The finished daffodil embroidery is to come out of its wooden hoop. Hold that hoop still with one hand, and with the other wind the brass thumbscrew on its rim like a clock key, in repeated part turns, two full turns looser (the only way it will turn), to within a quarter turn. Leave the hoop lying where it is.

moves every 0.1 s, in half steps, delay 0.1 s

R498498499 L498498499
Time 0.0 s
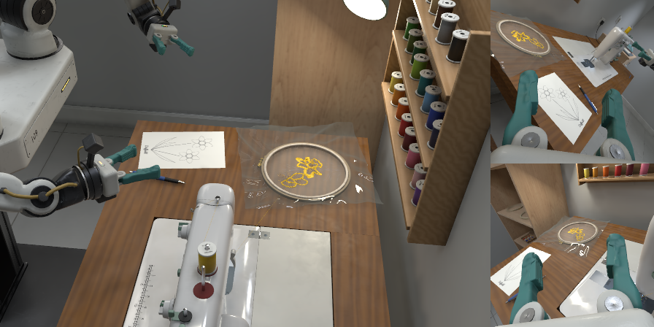C540 R461665454579508561561490422072e351626409 L463679577555511417424467444072e409600605

Re508484502
Re521456507
R499500502e539434510
Re547424517 L499500502
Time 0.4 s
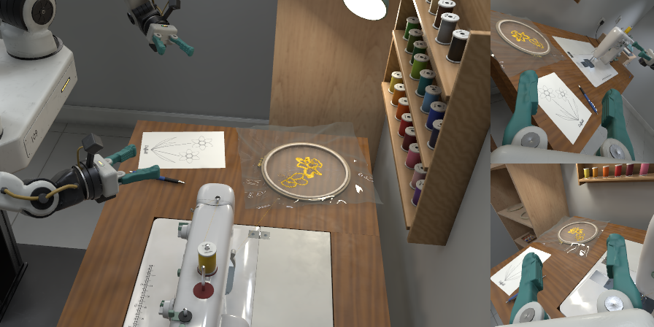C540 R461665454579508561561490422072e355619410 L462678577555511417424467444072e409599604

Re555424524
Re562426531
Re566428536
Re567436541
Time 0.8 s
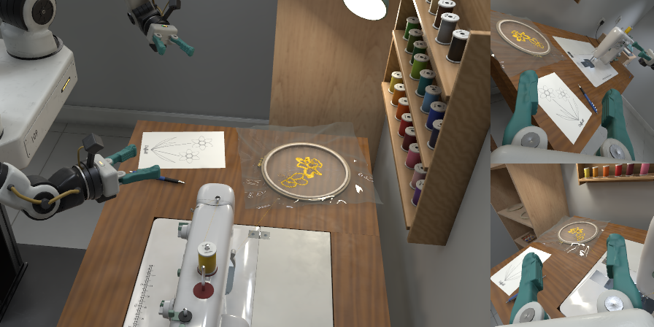C540 R461665454579508561561490422072e367604416 L463679577555511417424467444072e409600605

Re569442546
Re569452548
Re566460549
Re562468550 L498498499
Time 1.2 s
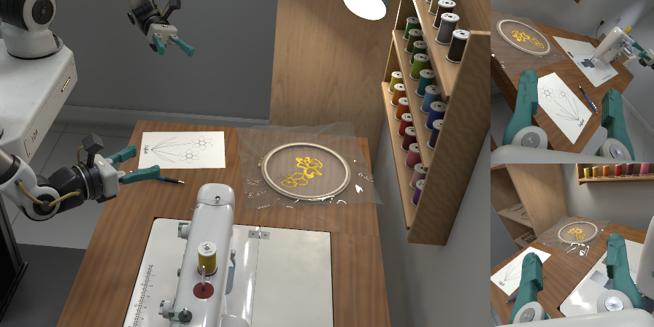C540 R461665454579508561561490422072e381593425 L463679577555511418424467444072e409600605

Re559474546
Re555480545
Re551484544
Re548490545
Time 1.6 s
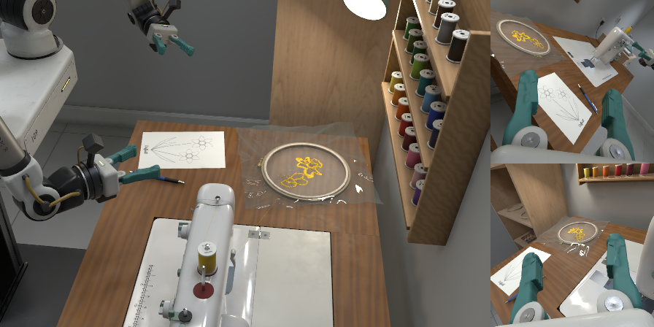C540 R461665454579508561561490422072e392589435 L463679577555511417424467444072e409600605

R499502504500500500460e547494543 L500500500500500500468
R502506513500500500460e550498541 L503502497502500501500
R503512522502500501460e569506558 L506504494504500501500
R506512527e580510577 L509506492504500501500
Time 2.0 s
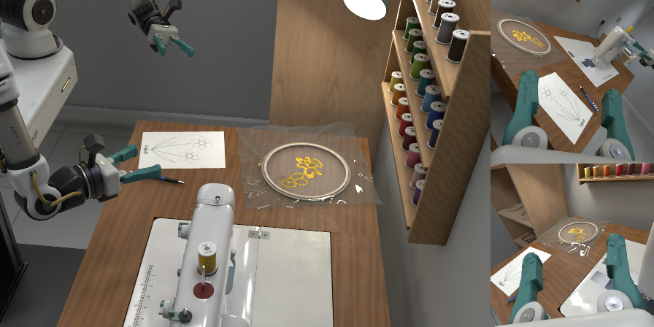C540 R462666456579508561561490422072e403588444 L463679577555513418424467444053e409600604

R507512530e573516580 L511508491506500500500
R514522549498502499460e573526591 L519512487510500501500
R518534569499504502465e572536601 L527518481512498502500
R525542586499504504500e561538602 L535524478515498505500
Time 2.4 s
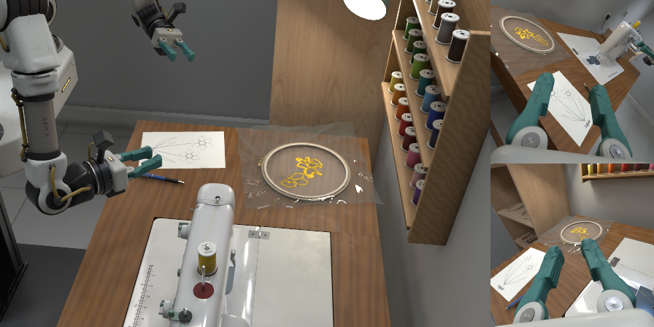C540 R465671465579508560561490421006e418593462 L468682574556518419425470442040e411600603

R527548593500508506500e542534591 L538528474517498506500
R526550595499512508500e525532590 L538526474517498506500
R527550591500514513500e511528596 L538526474518498504500
R529552591499518515500e501522589 L538526474518498504500
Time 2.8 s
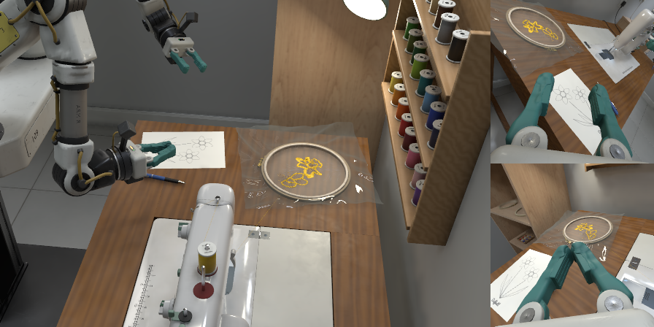C540 R471680483583513555556493417000e424599481 L476688569555529422426474438040e416601600

R530554590498522518500e489518585 L538526474518498504500
R531554586499526523500e477514591 L538526474517498506500
R530552581498528525500e464516598 L538526473517498506500
R529548573498530525500e456512591 L538526473518498504500
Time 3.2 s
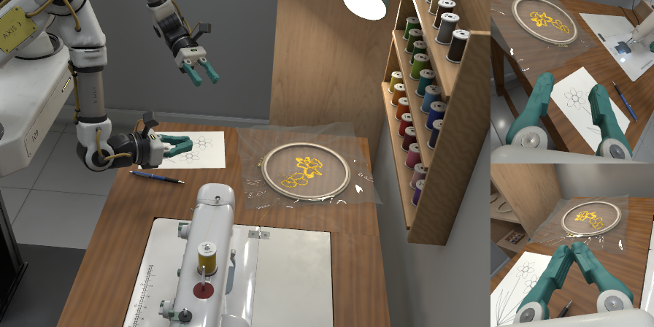C540 R478690500588524541543498410000e420603499 L484694564555539426427479435040e421603597

R527546566500532527500e453514579 L538526473518498504500
R526542557500532527500e455514567 L536526472518498504500
R526542550500532527500e457516562 L536524472518498504500
R524540543498532527500e459520554 L536524472518498504500
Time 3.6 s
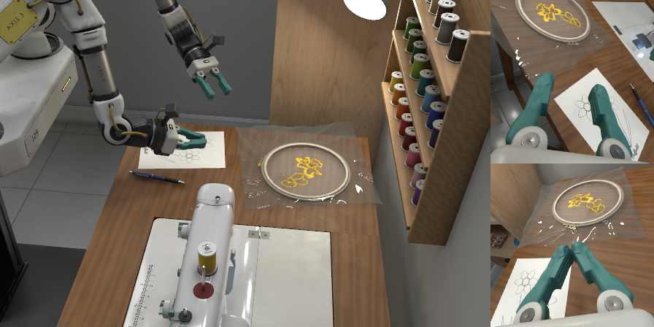C540 R486700513589541520520504402000e412606513 L493700558554550433428486432040e426605593

R523538539498532527500e464524547 L536524472517498506500
R522534535500530527500e467528544 L536526472517498506500
R524534531500532527500e469538545 L536526472518498504500
R524534524498532527500e467550548 L536524472518498504500
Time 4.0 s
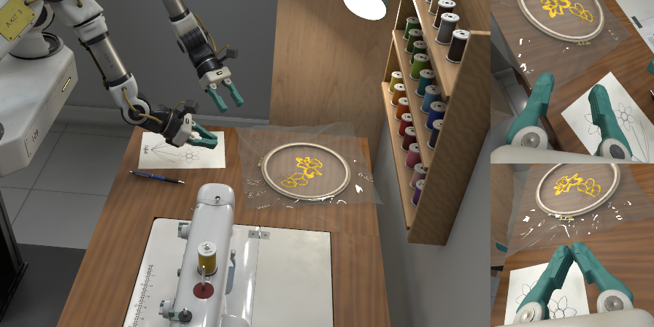C540 R491706520584554503501504400000e405612523 L500705553553559439429491430040e431608588

R525534521498530527500e467566550 L536524472518498504500
R527532515500530525500e470578547 L535524469518498504500
R527530509500530525500e477588539 L533524469518498504500
R522524505500524521500e490576524 L528520473515498505500
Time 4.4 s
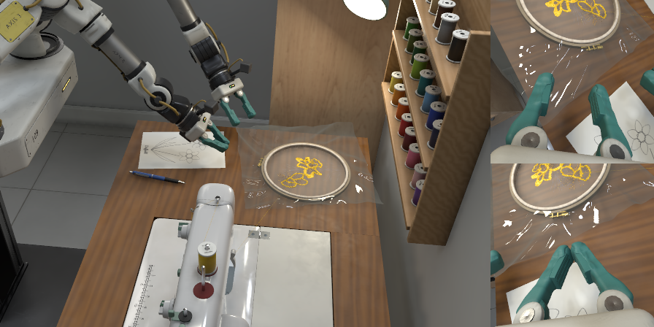C540 R497712523572568487480503402000e399626532 L508711547552567447430497429040e436612582

R516514497497520516500e503558511 L521514480511498504500
R508506494499512510500e508530502 L511506487
L502500494504500499500
R499500497
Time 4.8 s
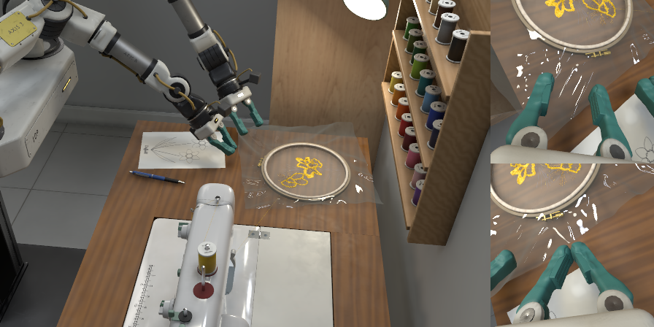C540 R499714523565573480471500404000e399633533 L511713545551571451431500428040e438613578

hold
hold
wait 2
R497496495
L497496497
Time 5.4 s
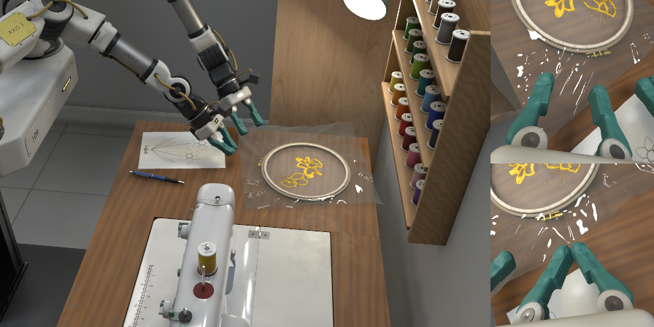C540 R499715523565573480471500404000e400633533 L511713545551571451431500428040e438613578

R497498497
hold
hold
hold
L502508492
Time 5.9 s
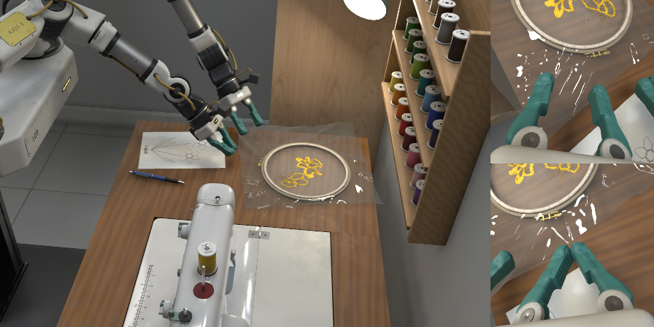C540 R499715523565573480471500404000e400633533 L511713545551571451431500428040e438613578

L512524483500498500500
L515536480
R499498497 L512542483500498500500
L506532489
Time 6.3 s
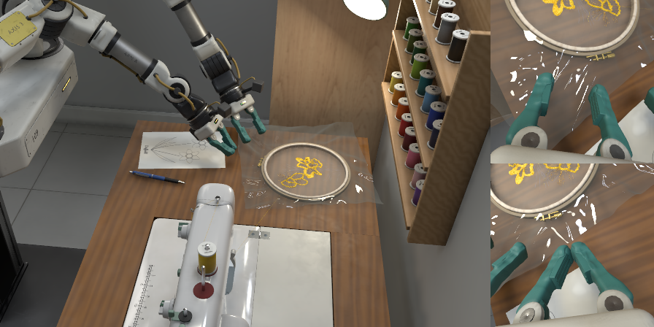C540 R499715523565573480471500404000e400633533 L513720541551571451431500427040e441619577

L500516494
L499506497
L498504499500500500490
L501504498500500500490
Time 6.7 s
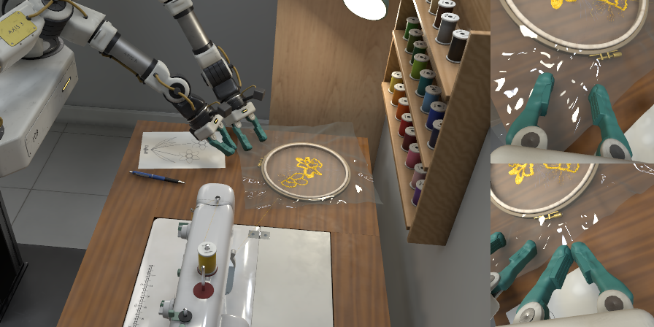C540 R499714523565573480471500404000e400633533 L514722541551571451431500427040e442622577

L502504494500500500490
L504504493
L504504493500500500490
L504504493500500500490
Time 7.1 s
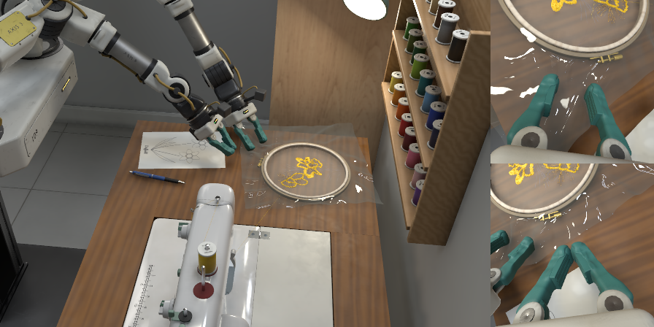C540 R499714523565573480471500404000e400633533 L515722540552570451431500427028e442623576

L505504491500500500490
L502504492502500501490
L499502496501500503491
L498502499499500502495
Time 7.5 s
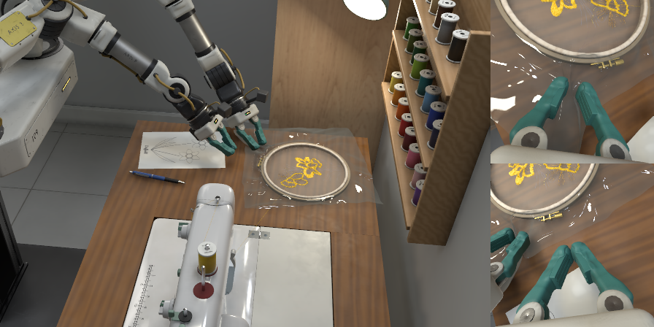C540 R499715523565573480471500404000e400633533 L516723539552571452431500427009e443623575

L498502499500500500500
hold
hold
hold
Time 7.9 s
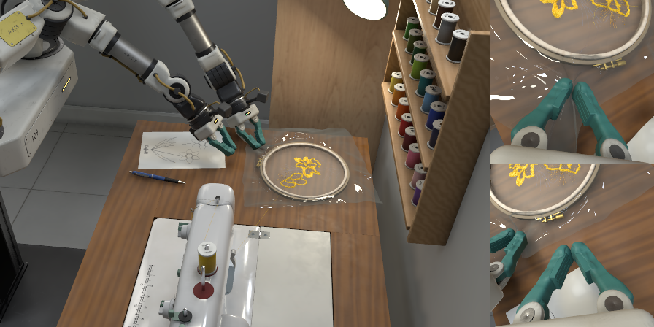C540 R499715523565573480471500404000e400633533 L516723539552571451431500427002e443623575

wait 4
R496508501501500503500 L499486496
R495518503503498505500 L502472494
R504526501503498509500 L507462492
R513526500503498509500 L510464489
R523520495503498511500 L516470484
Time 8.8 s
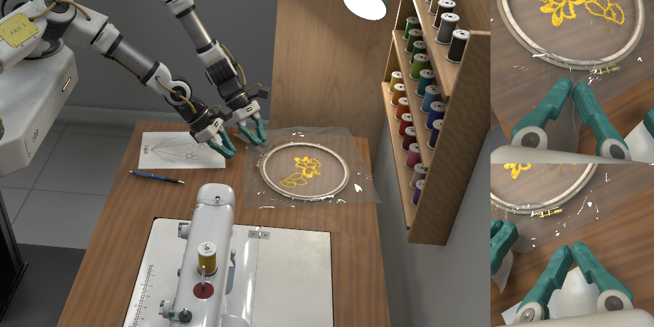C540 R500719523562576481472500404000e404634531 L517718538552571452431500427002e442619573

R530514493505496512500 L518474483
R535506490505496512500 L511484487
R535502490505498510500 L504492495
R526498490503498509500
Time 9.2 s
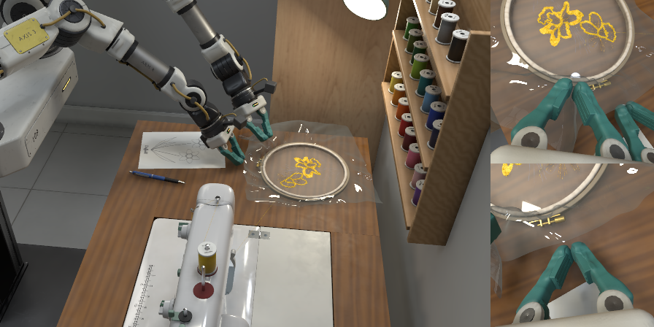C540 R506722522556581484474500404000e413635526 L520714536551571452431500427002e442618570

R519498494502498507500
hold
hold
hold
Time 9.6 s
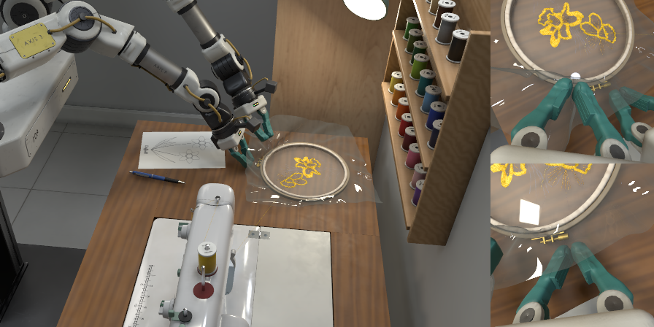C540 R510722521553584486475500403000e416636523 L520714536551571451431500427001e442618570

hold
R499498497
hold
hold
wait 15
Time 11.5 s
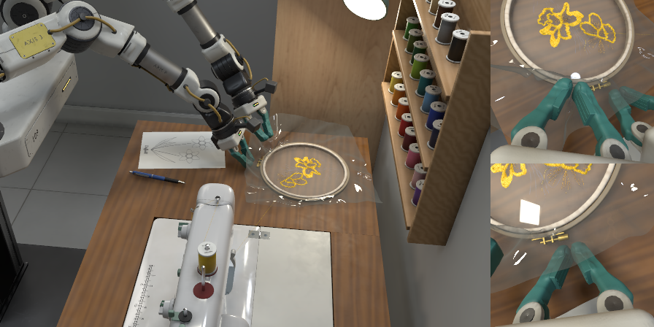C540 R510722521553584486475500403000e416636523 L520714536551571451431500427001e442618570

hold
hold
hold
hold
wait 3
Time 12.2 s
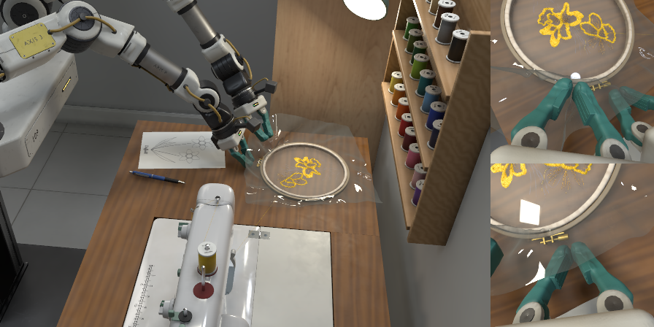C540 R510722521553584486475500403000e416636523 L520714536551571451431500427001e442618570

hold
L496496499500500500540
L498494499500500500540
L506490500500502500540
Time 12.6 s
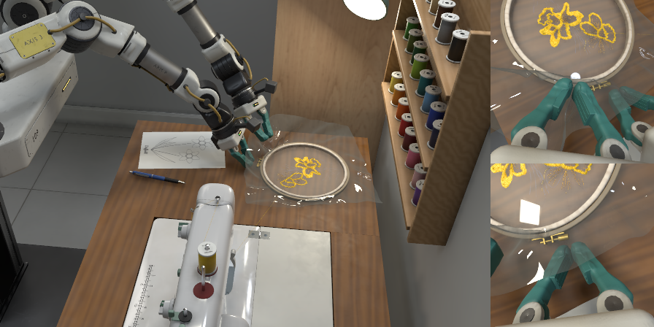C540 R510722521553584486475500403000e416636523 L520713536551571451431500427001e442618570

L515488499500508500540
L527496500500512500538
L533508502500514500500
L530520504501516498500
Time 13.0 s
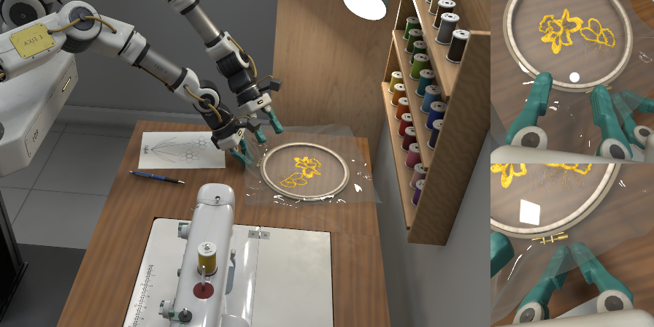C540 R510722521553584486475500403000e416636523 L525713536548571448427500431046e444622566

L525526502501516498500
L515524501500512500500
L504522499500508500500
L499524497
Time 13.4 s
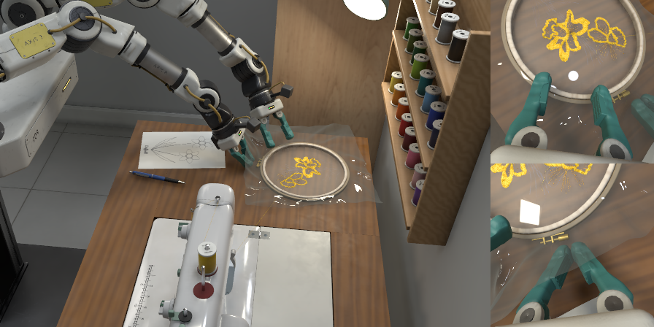C540 R510722521553584486475500403000e416635523 L529718537543571444421499439046e446631565

L498526499
L498518499
hold
hold
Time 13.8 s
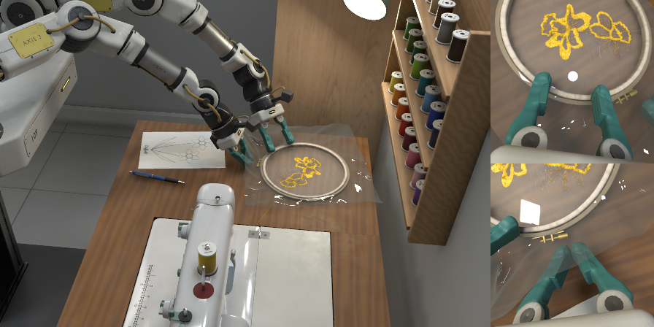C540 R509722521553584486475500403000e416636523 L529720537543570443420500440046e446634565

R514498496
R523498495500502500500
R523498493
R518498495
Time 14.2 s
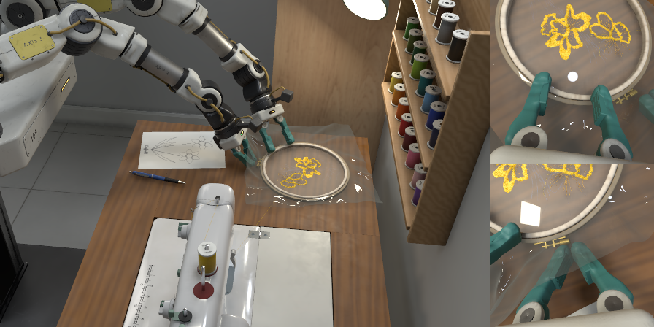C540 R512722520553584485474500404000e419638521 L529720537543570443420500440046e446634565

R514502496
R509508497
R505508497
hold
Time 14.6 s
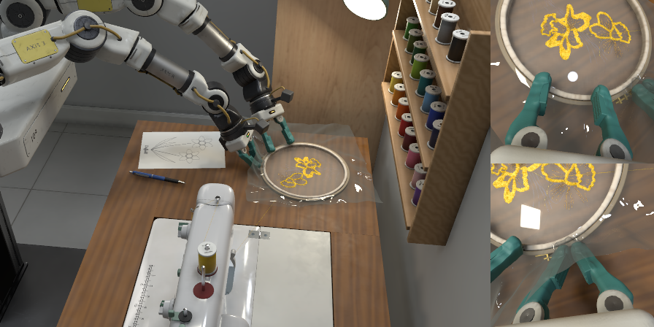C540 R515722520553584485474500404000e420640520 L529720537543570443420500440046e446635565

hold
R503506499
R500508500
R498510499
R496510501
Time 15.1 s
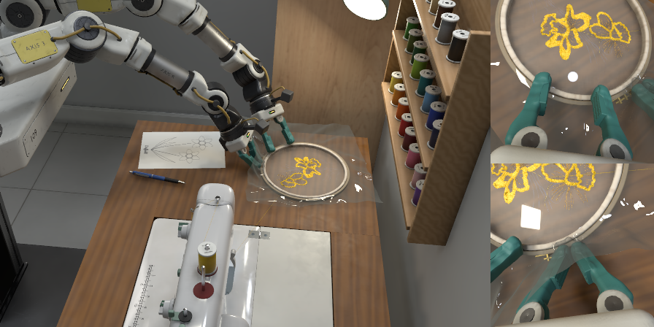C540 R514722520553584486474500403000e420640520 L529720537543570443420500440046e446635565

R496512501
Re494510504
R496512501
hold
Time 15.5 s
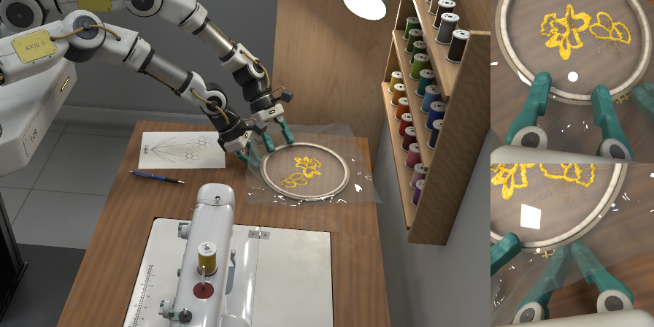C540 R514723520553583486474500404000e419640521 L529720537543570443420500440046e446634565

R498510499
hold
hold
hold
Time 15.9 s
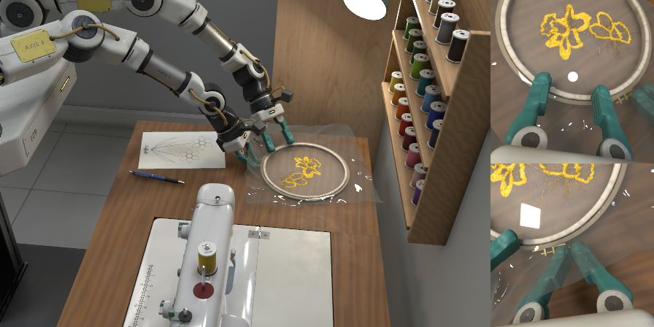C540 R513723520553583486474500403000e419640521 L529720537543570443420500440046e446634565

R498500499
R496494501
R503488499
R509488497
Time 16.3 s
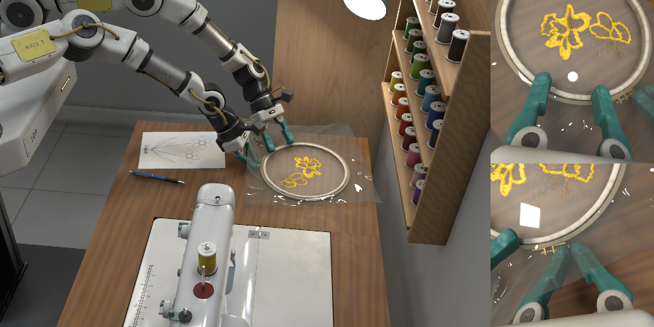C540 R513722520553584485474500403000e418639522 L529720537543570443420500440046e446634565

R512498495
R510508495
R507508498
R504506499
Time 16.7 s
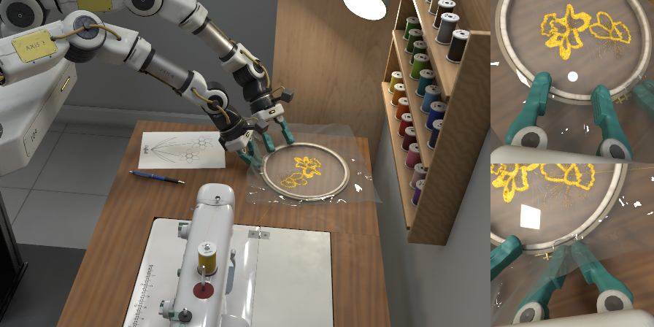C540 R515722520553584485474500404000e420640520 L529720537543570443420500440046e446634565

R503508499
R500508500
R498510499
R497512501
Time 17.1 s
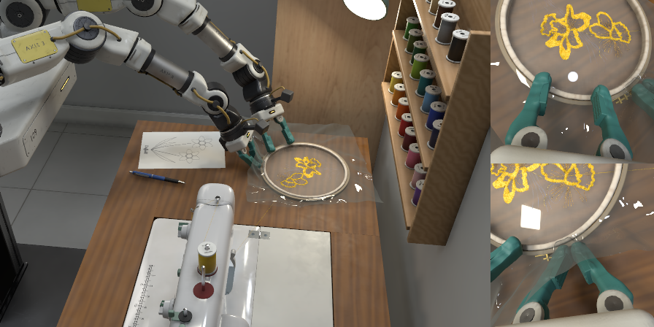C540 R514722520553584486474500404000e420640520 L529720537543570443420500440046e446634565

R496512501
R496512501
R496512501
hold
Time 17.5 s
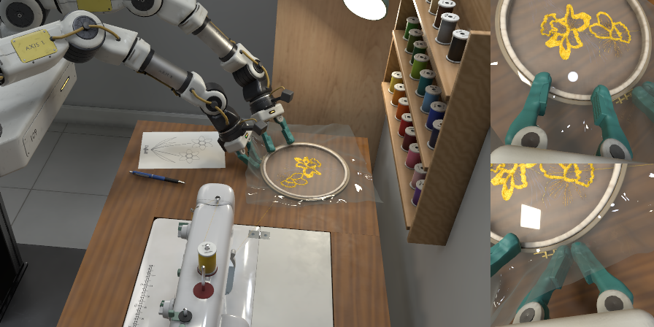C540 R513723520553583486474500404000e419640521 L529720537543570443420500440046e446634565

R498510499
hold
hold
hold
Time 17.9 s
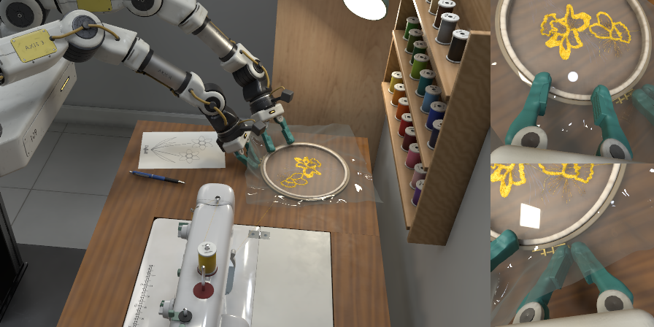C540 R513723520553583486474500404000e419640521 L529720537543570443420500440046e446634565

hold
hold
R498500499
R496494501
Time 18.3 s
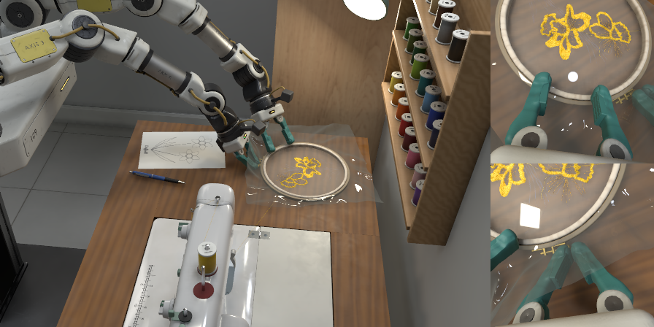C540 R513723520553584486474500404000e419640521 L529720537543570443420500440046e446634565

R503488499
R511488497
R514498496
R510508495
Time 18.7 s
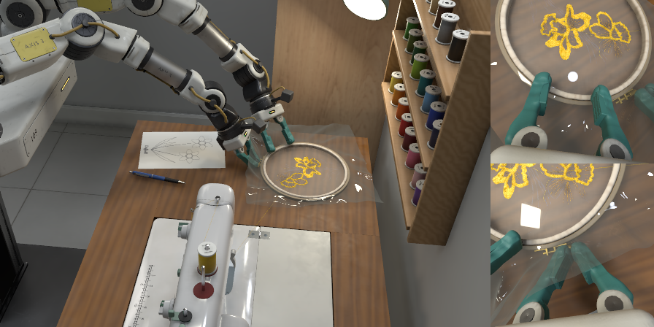C540 R514722520553584485474500404000e419639520 L529720537543570443420500440046e446634565

R507508498
hold
R503508499
R500510500
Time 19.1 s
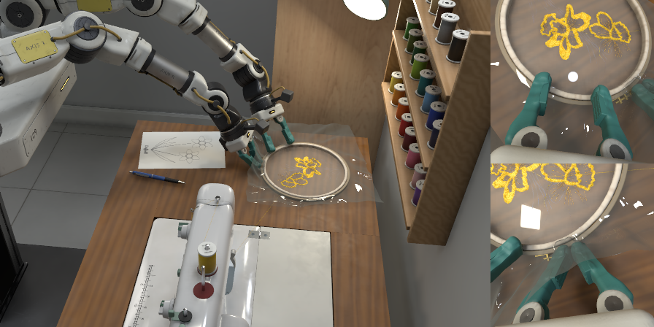C540 R515722520553584485474500403000e420640520 L529720537543570443420500440046e446634565

R498510499
R498512499
R498512499
R496512501
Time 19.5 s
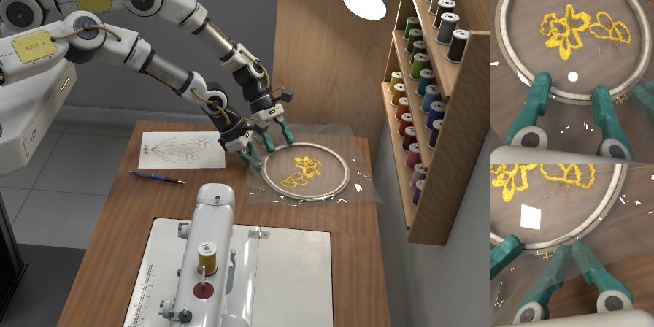C540 R514722520553583486474500403000e420640520 L529720537543570443420500440046e446634565

R496512501
R496512501
hold
hold
